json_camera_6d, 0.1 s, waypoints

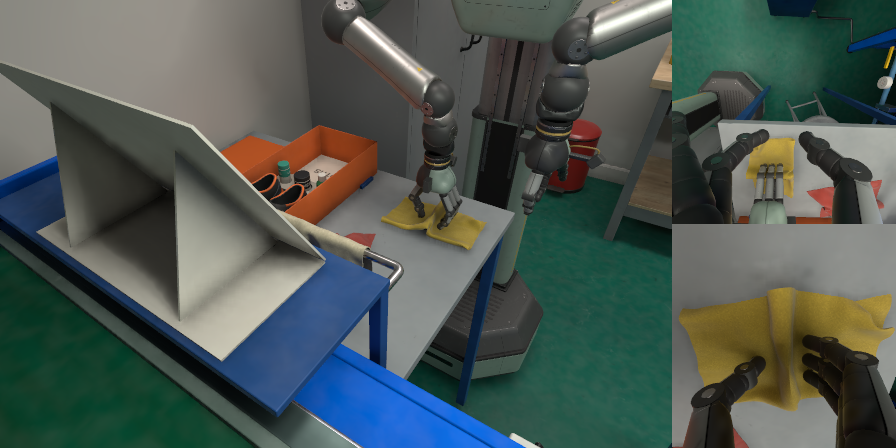R 243 -22 1132, 7 80 60, 83 29 -47, 41, tips 0 -31 145, 23 29 147, 0 29 147, -23 29 146. L 402 -48 921, 4 79 61, -62 50 -60, 33, tips 0 26 145, 23 -102 129, 0 -25 147, -23 -103 129. Base. Camera 711, -5 -79 -61
{"right": {"position": [0.243, -0.022, 1.132], "rotation": [0.547, -0.534, 0.644, 0.834, 0.286, -0.471], "gripper": 0.041, "thumb": [0.000, -0.031, 0.145], "index": [0.023, 0.029, 0.147], "middle": [0.000, 0.029, 0.147], "ring": [-0.023, 0.029, 0.146]}, "left": {"position": [0.402, -0.048, 0.921], "rotation": [0.784, 0.352, -0.511, -0.619, 0.502, -0.604], "gripper": 0.033, "thumb": [0.000, 0.026, 0.145], "index": [0.023, -0.102, 0.129], "middle": [0.000, -0.025, 0.147], "ring": [-0.023, -0.103, 0.129]}, "base": [0.000, 0.000, 0.000]}

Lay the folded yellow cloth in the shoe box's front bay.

{"right": {"position": [0.243, -0.019, 1.135], "rotation": [0.547, -0.534, 0.644, 0.834, 0.286, -0.471], "gripper": 0.040, "thumb": [0.000, -0.030, 0.145], "index": [0.023, 0.029, 0.146], "middle": [0.000, 0.029, 0.147], "ring": [-0.023, 0.029, 0.146]}, "left": {"position": [0.402, -0.048, 0.921], "rotation": [0.775, 0.363, -0.518, -0.631, 0.500, -0.594], "gripper": 0.033, "thumb": [0.000, 0.026, 0.145], "index": [0.023, -0.101, 0.129], "middle": [0.000, -0.025, 0.147], "ring": [-0.023, -0.103, 0.129]}, "base": [0.000, 0.000, 0.001]}
